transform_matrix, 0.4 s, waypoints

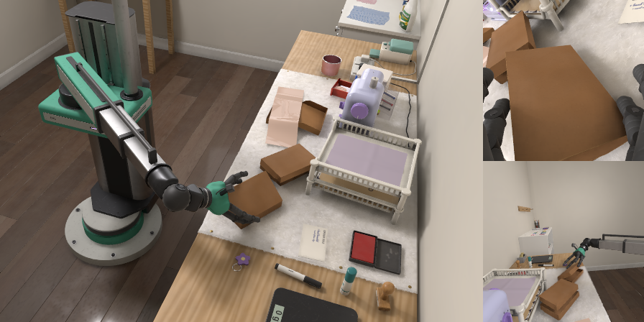R 352 766 73, -66 62 -43, 75 51 -43, 126, tips 18 -74 147, 18 74 147, -18 65 150, -18 -65 150. Camera 1249 977 1007, -74 -19 -65, -30 95 5
matrix: 0.051 0.748 -0.662 0.352 0.604 0.505 0.617 0.766 0.796 -0.431 -0.426 0.073; gripper: 0.126; thumb: 0.018 -0.074 0.147; index: 0.018 0.074 0.147; middle: -0.018 0.065 0.150; ring: -0.018 -0.065 0.150

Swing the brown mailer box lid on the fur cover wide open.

matrix: 0.245 0.655 -0.715 0.361 0.723 0.368 0.584 0.778 0.646 -0.660 -0.383 0.083; middle: -0.018 0.060 0.151; ring: -0.018 -0.060 0.151
